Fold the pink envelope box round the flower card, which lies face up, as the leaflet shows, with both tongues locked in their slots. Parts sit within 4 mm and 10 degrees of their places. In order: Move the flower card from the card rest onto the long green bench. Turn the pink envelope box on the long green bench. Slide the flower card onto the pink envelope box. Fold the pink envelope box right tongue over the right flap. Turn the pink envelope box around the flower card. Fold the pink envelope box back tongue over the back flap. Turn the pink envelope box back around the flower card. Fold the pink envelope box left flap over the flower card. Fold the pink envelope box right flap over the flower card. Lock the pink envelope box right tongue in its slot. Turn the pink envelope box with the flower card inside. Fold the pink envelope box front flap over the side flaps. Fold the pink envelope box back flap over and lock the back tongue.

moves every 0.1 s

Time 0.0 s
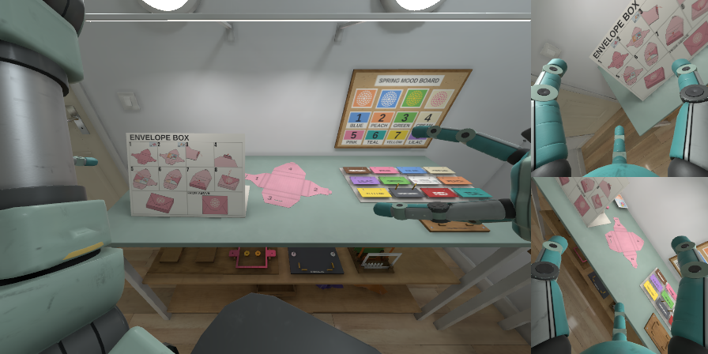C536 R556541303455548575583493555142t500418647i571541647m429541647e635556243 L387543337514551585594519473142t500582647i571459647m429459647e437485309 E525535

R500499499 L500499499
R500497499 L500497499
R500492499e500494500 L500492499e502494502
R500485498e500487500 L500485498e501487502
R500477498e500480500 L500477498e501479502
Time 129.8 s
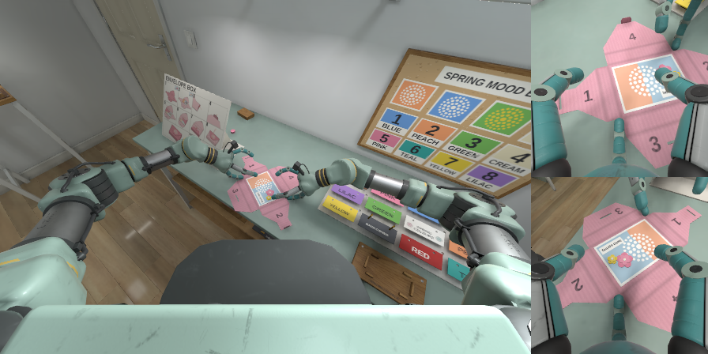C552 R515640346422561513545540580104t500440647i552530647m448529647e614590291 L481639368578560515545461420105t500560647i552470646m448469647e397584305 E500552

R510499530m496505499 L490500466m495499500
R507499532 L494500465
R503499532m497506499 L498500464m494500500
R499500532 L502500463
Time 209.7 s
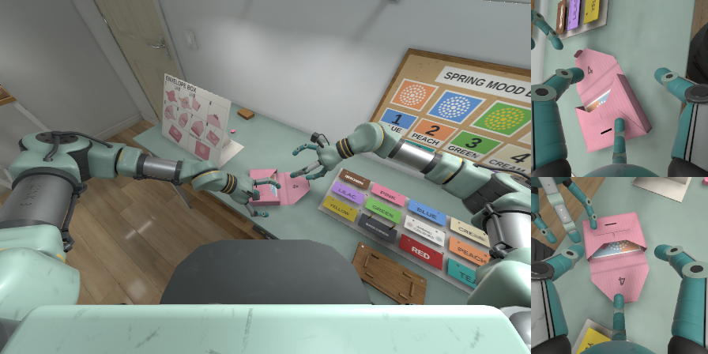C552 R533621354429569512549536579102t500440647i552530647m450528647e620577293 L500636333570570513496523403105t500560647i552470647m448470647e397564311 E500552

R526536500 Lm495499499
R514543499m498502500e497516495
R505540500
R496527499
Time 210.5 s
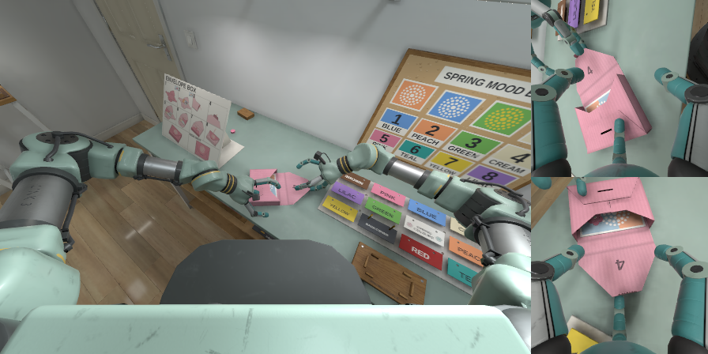C552 R537640354429569512549536579104t500440647i552530647m448530647e618584290 L500636333570570513496523403105t500560647i552470647m447470646e397564311 E500552

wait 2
R499499499
R497499499
R489498499
R482496499
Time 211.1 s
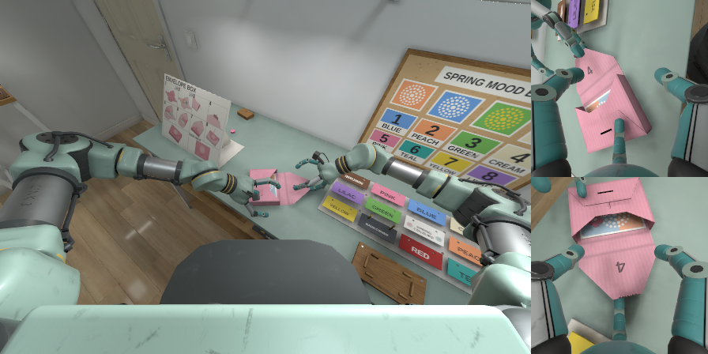C552 R535640354429569512549536579104t500440647i552530647m448530647e618584291 L500636333570570513496523403105t500560647i552470647m447469646e396564311 E500552

R481486500
R484474499
R483461499
R476453498
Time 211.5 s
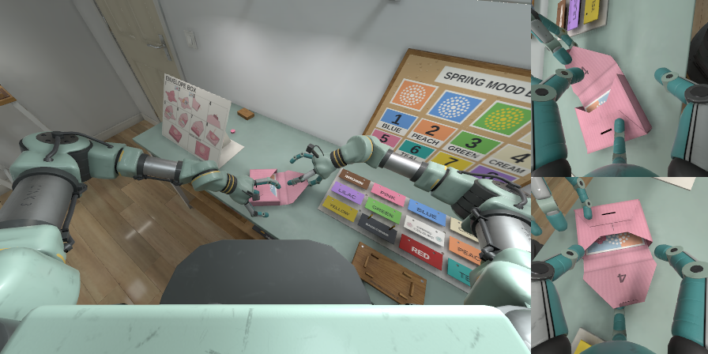C552 R528630354429569512549536579105t500440647i552530647m447530647e617581294 L500636332570570513496523403105t500560647i552470647m448470646e396564311 E500552

R466453498
R459459498
R454468500498502500500m502499500 L500500498
R453477502496504501500 Lm497501501
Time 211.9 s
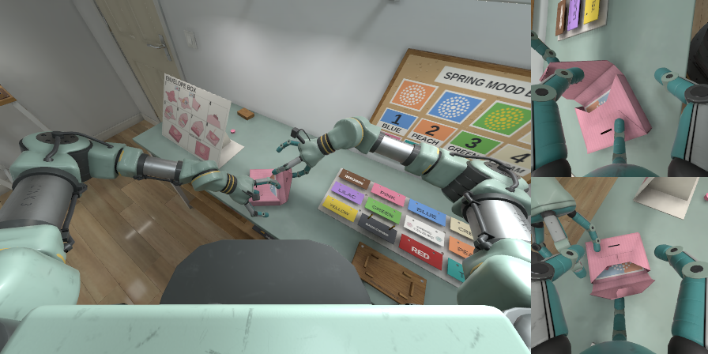C552 R513616355429570512550537578105t500440647i552530647m447531647e611575301 L500636332570570513496523403105t500560647i552470647m447469646e397564311 E500552

R452490504494506501500
R454501505493507501500
R457510505493508501500
R461515505493508502500 L501499498
